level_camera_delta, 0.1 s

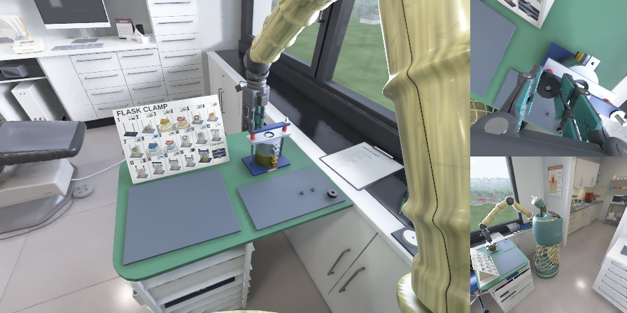R 71 428 701, 0 100 0, 82 0 57, 31. Base. Head -5 40. Camera 655, 0 64 76, 100 0 0

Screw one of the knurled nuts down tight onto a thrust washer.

R500501500500497500491 B500500500 E499500
